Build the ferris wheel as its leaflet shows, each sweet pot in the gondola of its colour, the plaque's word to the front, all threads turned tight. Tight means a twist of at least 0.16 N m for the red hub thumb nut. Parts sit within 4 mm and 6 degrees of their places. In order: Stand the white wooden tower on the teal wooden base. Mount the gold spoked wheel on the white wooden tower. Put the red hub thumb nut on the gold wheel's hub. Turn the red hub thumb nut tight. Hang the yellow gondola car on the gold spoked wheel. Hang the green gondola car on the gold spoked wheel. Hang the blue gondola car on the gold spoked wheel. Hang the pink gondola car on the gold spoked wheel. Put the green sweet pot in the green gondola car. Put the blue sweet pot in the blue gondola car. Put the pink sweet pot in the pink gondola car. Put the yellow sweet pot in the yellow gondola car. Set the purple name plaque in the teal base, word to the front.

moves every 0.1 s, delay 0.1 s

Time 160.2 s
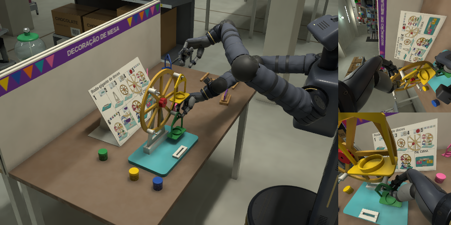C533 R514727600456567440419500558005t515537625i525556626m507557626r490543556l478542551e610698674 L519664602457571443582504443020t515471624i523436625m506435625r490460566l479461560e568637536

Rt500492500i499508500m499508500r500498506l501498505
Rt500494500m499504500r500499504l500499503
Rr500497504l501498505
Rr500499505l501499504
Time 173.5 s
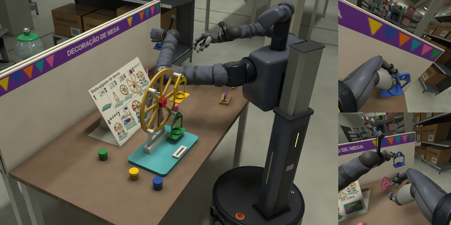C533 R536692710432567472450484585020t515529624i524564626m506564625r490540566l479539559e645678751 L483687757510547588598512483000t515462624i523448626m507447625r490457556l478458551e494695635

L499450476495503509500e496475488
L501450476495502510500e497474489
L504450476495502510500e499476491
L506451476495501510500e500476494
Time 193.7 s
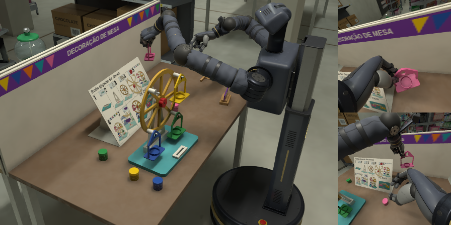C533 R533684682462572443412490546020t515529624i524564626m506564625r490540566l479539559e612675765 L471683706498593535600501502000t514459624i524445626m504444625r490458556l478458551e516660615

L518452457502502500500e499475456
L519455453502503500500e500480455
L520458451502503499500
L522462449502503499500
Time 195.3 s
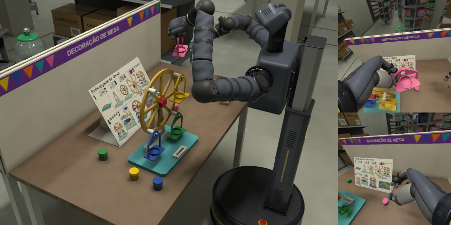C533 R533684682462572443412490546020t515529624i524564626m506564625r490540566l479539559e612674765 L512639612504587549599504484000t514459624i524446626m504444625r490458556l478458551e533658534

L516512436501505499500
L513517436501506499500
L510520437500506499500
L506523438500506500500
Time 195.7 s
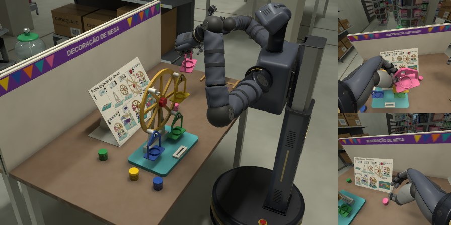C533 R533684682462572443412490546020t515529624i524564626m506564625r490540566l479539559e612675765 L519646585509586550597504476000t514459624i523445626m504444625r490457556l478458551e547674518

L502526439499506500500
L495530441498506500500
L489532444497507500500e525522492
L479535450495508500500e516517496
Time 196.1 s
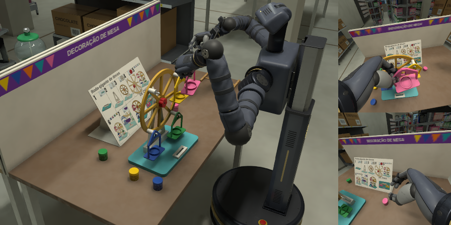C533 R533684682462572443412490546020t515529624i524564626m506564625r490540566l479539559e612675765 L519658558513587548595504468000t514459624i523445626m504444625r490457556l478458551e563688510

L470535457494508501500
L460531471491508502500
L455525486489508503500
L460516500490507504500
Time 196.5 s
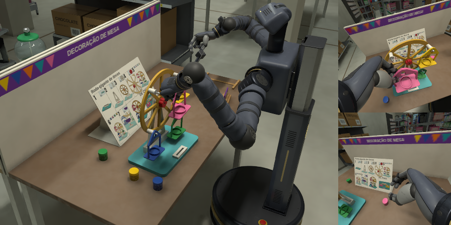C533 R533684681462573443412490546020t515529624i524564626m506564625r490540566l479539559e612675765 L505672542517591538590501456000t514459624i523445626m504444625r490457556l478458551e567691509

L470507508492505503500
L482501509495503503500
L491500506497501502500
L497500503
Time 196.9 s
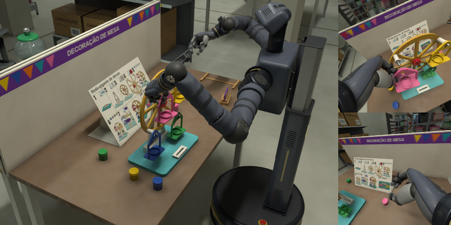C533 R533684682462572443412490546020t515529624i524564626m506564625r490540566l479539559e612675765 L494675543516595528586500450000t514459624i523445626m504444625r490457556l478458551e561687511

L499499501
hold
hold
L498500502501499501500
L495500503503497501500
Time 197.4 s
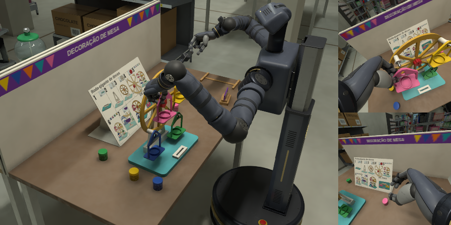C533 R533684682462572443412490546020t515529624i524564626m506564625r490540566l479539559e612675765 L493675544516595527587500450000t514459624i523445626m504444625r490457556l478458551e560686511

L493500504504496501500
L493499504503497501500
L491499505502498500500
L489500507501499500500
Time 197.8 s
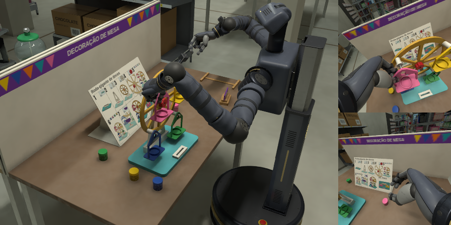C533 R533684682462572443412490546020t515529624i524564626m506564625r490540566l479539559e612675765 L490675545513594532589503454000t514459624i523445626m504444625r490457556l478458551e560686511

L489502507
L492504506
L495505503
L499505501
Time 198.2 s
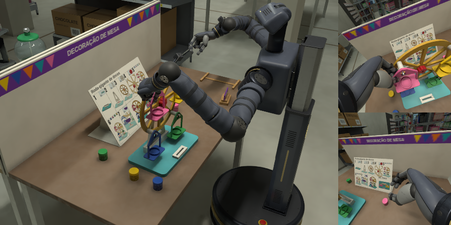C533 R533684682462572443412490546020t515529624i524564626m506564625r490540566l479539559e612675765 L486676548513594533589503455000t514459624i523445626m504444625r490457556l478458551e558685512

Li494526486
hold
L500500500
hold
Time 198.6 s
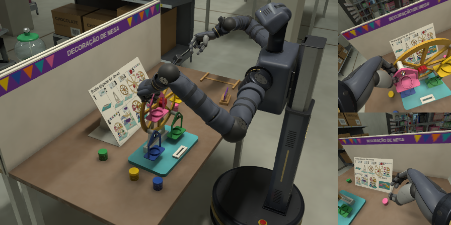C533 R533684682462572443412490546020t515529624i524564626m506564625r490540566l479539559e612675765 L486677548513594533589504455000t514459625i524446626m504444625r490457556l478458551e559685511

Lt505469485i495520491m501515492
Lt502489496i498507497m501505497
Lt500501500i500499500m499499500
Lt500502500i500497500m497498500
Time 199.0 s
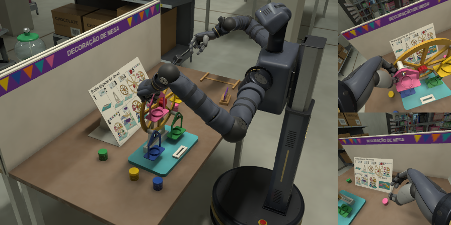C533 R533684682462572443412490546020t515529624i524564626m506564625r490540566l479539559e612675765 L486677548513594533589504455000t514460625i524446626m508444625r490457556l478458551e559685511

Lt500502500i500496500m499497500
Lt500503500i500496500m499496500
Lt501512499i500489500m500488500r500500503l500502504
Lt501512499i500489499r500501504l500501503
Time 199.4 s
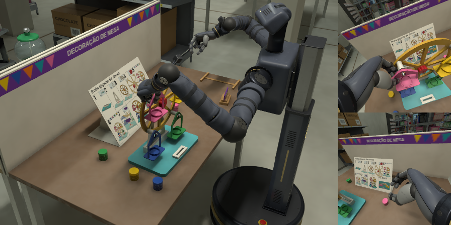C533 R533684682462572443412490546020t515529624i524564626m506564625r490540566l479539559e612675765 L486677548513594533589504455007t514463625i524442626m505441625r490457556l478458551e559685511

Lm501494500r500502507l501502506
Lm501499500r500501504l500501503
Lm501501500r500499503l500500503
Lr500500502l500500502
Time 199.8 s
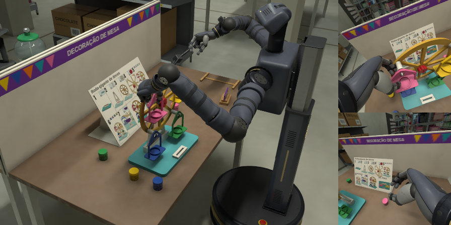C533 R533684682462572443412490546020t515529624i524564626m506564625r490540566l479539559e612675765 L486677548513594533589504455028t515475624i524432625m505431625r490459562l479460556e559685511

Li500500501
L500499500
L500496500r500501502l500500501
L499489498
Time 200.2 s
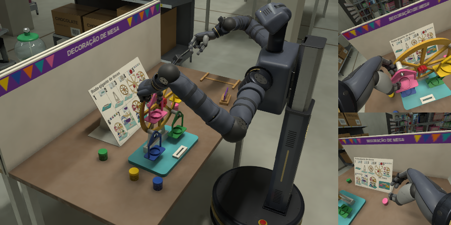C533 R533684682462572443412490546020t515529624i524564626m506564625r490540566l479539559e612675765 L486677548513594533589504455028t515475624i524432626m506432625r490459564l478460558e559685511

L498482496
L498479495
L496480494501499499500l501501501
L487494487503497496500
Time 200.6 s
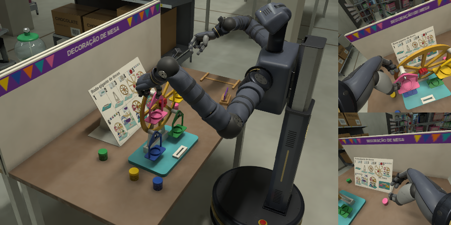C533 R533684682462572443412490546020t515529624i524564626m506564625r490540566l479539559e612675765 L485670546513594533589504455028t515475624i524432626m506432625r490460566l478460559e555683513

L476510481505496493500
L468526480506495492500
L464536482507494493500
L464540484508493494500
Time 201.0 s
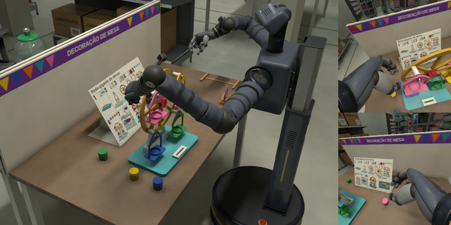C533 R533684682462572443412490546020t515529624i524564626m506564625r490540566l479539559e612675765 L474675539520589541592498461028t515475624i524432626m506432625r490460566l479461560e549680516

L465541487509493495500
L465543490510491497500
L465545493510490497500
L466546496510489498500
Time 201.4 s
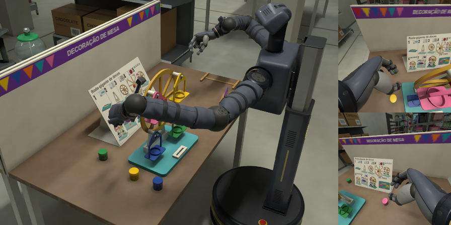C533 R533684682462572443412490546020t515529624i524564626m506564625r490540566l479539559e612675765 L459693534520580556596496471028t515475624i524432626m506432625r490460566l479461560e544679520

L467546499511488499500
L470547502511487500500e489510509
L473548505511487501500e492513506
L476550508511486501500
